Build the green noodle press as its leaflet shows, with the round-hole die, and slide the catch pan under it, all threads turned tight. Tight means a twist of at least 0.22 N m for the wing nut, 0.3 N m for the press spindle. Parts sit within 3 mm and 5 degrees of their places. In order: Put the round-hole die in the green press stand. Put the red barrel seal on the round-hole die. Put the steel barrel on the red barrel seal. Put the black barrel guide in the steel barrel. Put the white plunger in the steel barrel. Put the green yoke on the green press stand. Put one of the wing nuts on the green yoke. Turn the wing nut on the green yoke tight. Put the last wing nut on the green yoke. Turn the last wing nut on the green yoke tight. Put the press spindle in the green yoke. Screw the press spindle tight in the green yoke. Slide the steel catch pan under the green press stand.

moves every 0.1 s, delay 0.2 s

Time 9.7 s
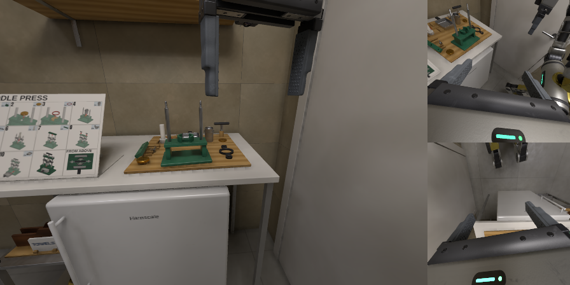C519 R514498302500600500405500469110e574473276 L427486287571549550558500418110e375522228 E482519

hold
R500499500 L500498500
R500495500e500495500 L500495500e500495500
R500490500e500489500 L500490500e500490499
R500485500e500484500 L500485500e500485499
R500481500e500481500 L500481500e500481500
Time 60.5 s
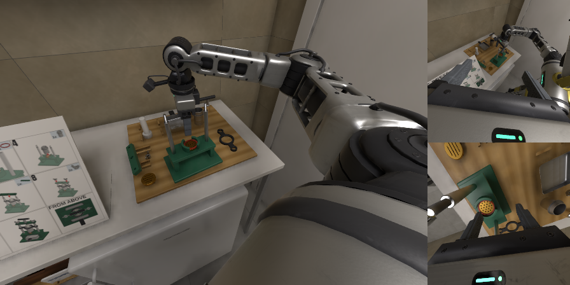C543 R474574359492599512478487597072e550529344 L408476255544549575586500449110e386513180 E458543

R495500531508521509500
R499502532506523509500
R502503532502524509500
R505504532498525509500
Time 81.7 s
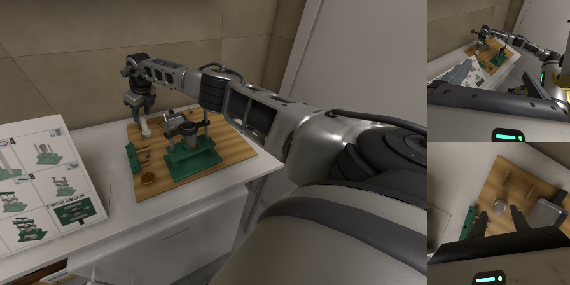C543 R426587384468594514540500592050e501536333 L408475255544549575586500449110e386512181 E458543

hold
hold
R500499500500500500460
R500499500500500500460
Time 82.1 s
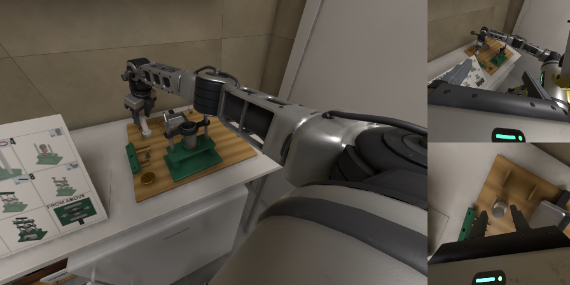C543 R425589384468594514540500592050e500536332 L408475255544549575586500449110e386512181 E458543

R500500500500500500468
hold
R502496499
R507485496500501500500
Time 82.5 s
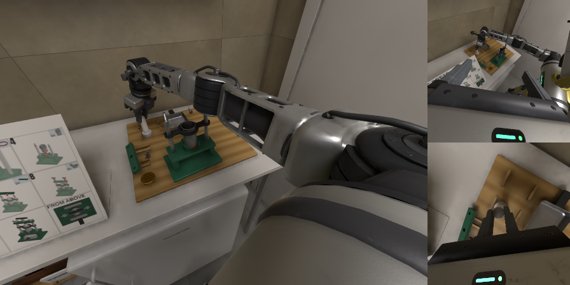C543 R425589384468594514540500592023e500536332 L408475255544549575586500449110e386512181 E458543

R515473493500502500500
R524466486500503500500
R530465481499504500500
R533466478499505500500
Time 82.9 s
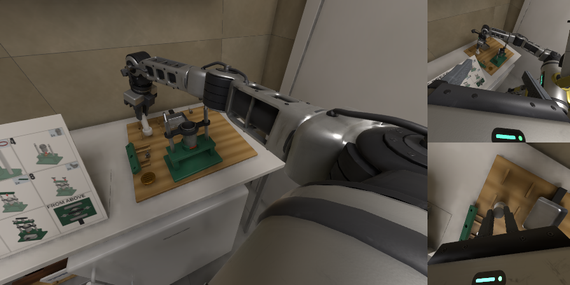C543 R430581382469594515542500591023e512534339 L408475255544549575586500449110e386512181 E458543

R534467477499507500500
R534468476499508500500
R534468476499509500500
R534468476499509499500
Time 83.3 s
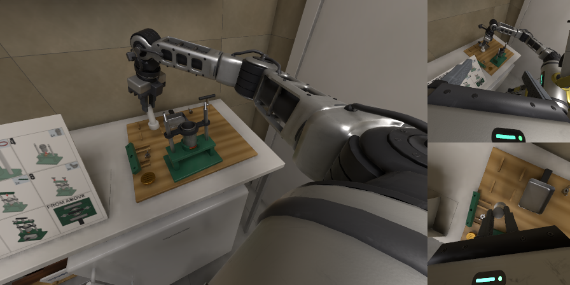C543 R444567373470594518550500587023e530530344 L408475255544549575586500449110e386512181 E458543

R535467477499509499500
R535468477499509500500e528485499
R535468477500508500500
R535469476500507500500
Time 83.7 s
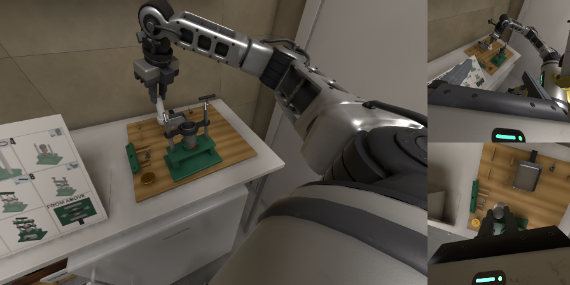C543 R459553363472594521561500579023e543525344 L408475255544549575586500449110e386512181 E458543

R535474476499506500500
R533484477499505499500
R527496481499503499500
R516509489
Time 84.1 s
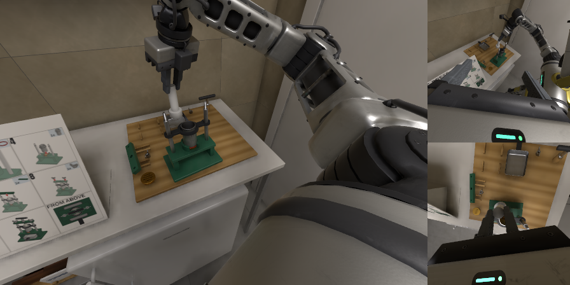C543 R474542353474594524569500573023e554521343 L408475255544549575586500449110e386512181 E458543

R507515495499501500500
R501510499
R500503500
hold
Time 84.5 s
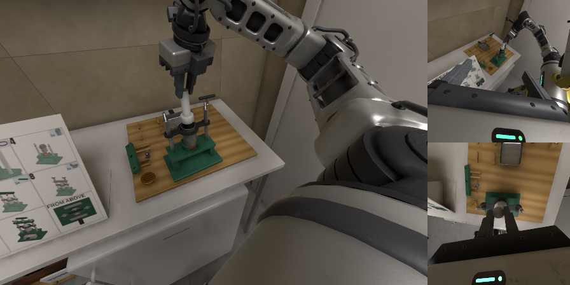C543 R480545349475594524571501571023e559523341 L408475255544549575586500449110e386512181 E458543

hold
R500500499
R499501499501500500500
R499502499
R499502499
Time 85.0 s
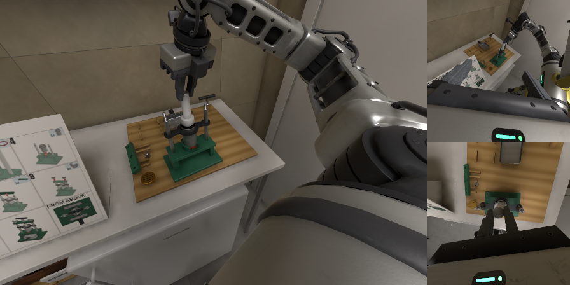C543 R480546349475594524570501571023e559523342 L408475255544549575586500449110e386512181 E458543

R500503499
R500504500
R500504500
R500504500
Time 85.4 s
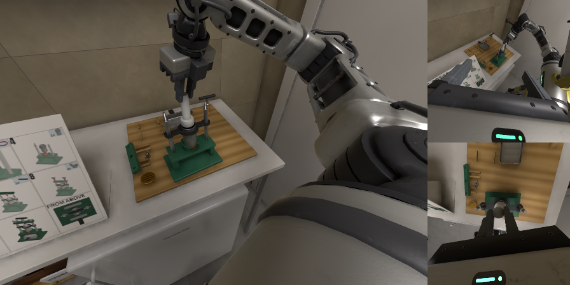C543 R480547348475594524571500571023e559523342 L408475255544549575586500449110e386512181 E458543

R500504500
R500504500
R500503500
hold
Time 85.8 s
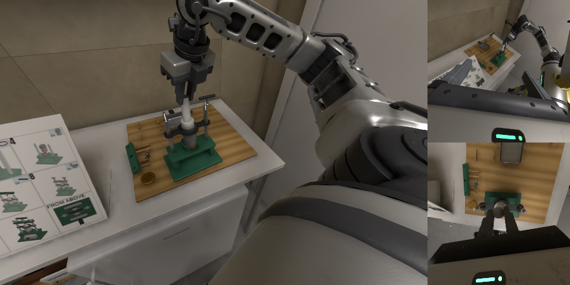C543 R479549349475594524570500571023e560524341 L408475255544549575586500449110e386512181 E458543

hold
R501510500
R500519500
R500524500
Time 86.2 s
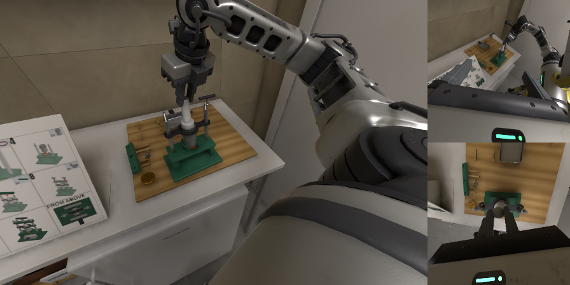C543 R479550349475594525570500571023e560525341 L408475255544549575586500449110e386512181 E458543

R500523500
R500523500
R500522499
R501519499
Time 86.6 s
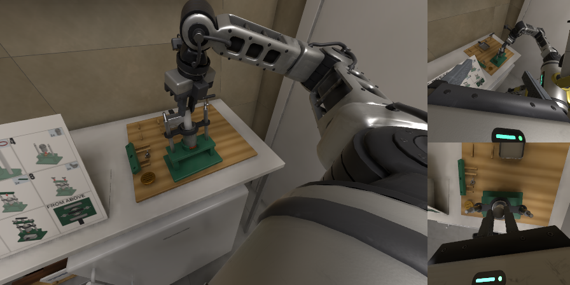C543 R479560349475594524571500571023e562528341 L408475255544549575586500449110e386512181 E458543

R500514500
R500507500
R500502500
hold
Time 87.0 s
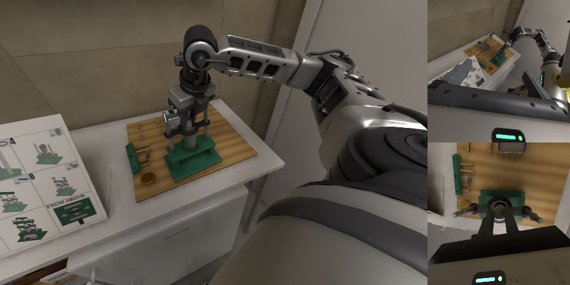C543 R480567349475594524571500571023e563531340 L408475255544549575586500449110e386512181 E458543

hold
R500501500500500500527
hold
hold
hold
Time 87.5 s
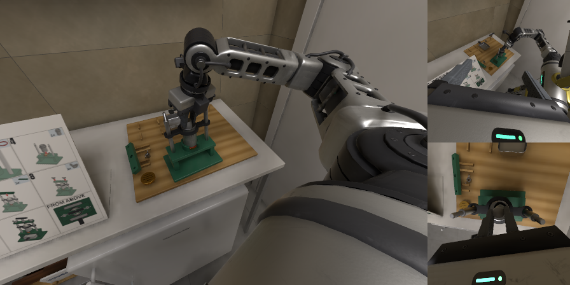C543 R480567349475594525571500571043e563531340 L408475255544549575586500449110e386512181 E458543

R500492500
R500478500e497490502
R500465500501500500500e494486502
R500458500e492484502
